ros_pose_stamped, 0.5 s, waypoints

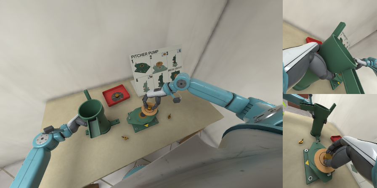R 388 -224 122, -15 26 -95, 77 64 6, 21, tips 15 30 124, 23 65 125, 6 66 125. L 448 38 147, -37 -93 -4, -92 35 17, 58, tips 3 -13 122, 23 -86 124, 8 -86 125. Base. Head -28 50. Camera 133 -35 611, 57 -30 -77, -46 -89 0
right_pose: {position: {x: 0.3877, y: -0.2237, z: 0.1216}, orientation: {x: -0.414, y: -0.898, z: -0.088, w: 0.122}}
right_gripper: {position: 0.0211}
right_thumb: {thumb_x: 0.0146, thumb_y: 0.0297, thumb_z: 0.1237}
right_index: {index_x: 0.0235, index_y: 0.0651, index_z: 0.1247}
right_middle: {middle_x: 0.0061, middle_y: 0.0664, middle_z: 0.1250}
left_pose: {position: {x: 0.4477, y: 0.0375, z: 0.1474}, orientation: {x: 0.455, y: -0.558, z: 0.340, w: 0.605}}
left_gripper: {position: 0.0582}
left_thumb: {thumb_x: 0.0032, thumb_y: -0.0127, thumb_z: 0.1220}
left_index: {index_x: 0.0230, index_y: -0.0860, index_z: 0.1244}
left_middle: {middle_x: 0.0076, middle_y: -0.0856, middle_z: 0.1254}
base: {forward: 0.0000, left: 0.0000, turn_left: 0.000}
head: {pan: -0.482, tilt: 0.876}

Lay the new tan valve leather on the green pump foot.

right_pose: {position: {x: 0.3968, y: -0.1889, z: 0.1164}, orientation: {x: -0.289, y: -0.945, z: -0.074, w: 0.133}}
right_gripper: {position: 0.0061}
right_thumb: {thumb_x: 0.0160, thumb_y: 0.0404, thumb_z: 0.1208}
right_index: {index_x: 0.0226, index_y: 0.0598, index_z: 0.1233}
right_middle: {middle_x: 0.0060, middle_y: 0.0599, middle_z: 0.1229}
left_pose: {position: {x: 0.4444, y: 0.0377, z: 0.1460}, orientation: {x: 0.457, y: -0.562, z: 0.337, w: 0.601}}
left_gripper: {position: 0.0439}
left_thumb: {thumb_x: 0.0133, thumb_y: -0.0515, thumb_z: 0.1141}
left_index: {index_x: 0.0223, index_y: -0.0639, index_z: 0.1232}
left_middle: {middle_x: 0.0055, middle_y: -0.0639, middle_z: 0.1196}
base: {forward: -0.0004, left: 0.0000, turn_left: 0.000}
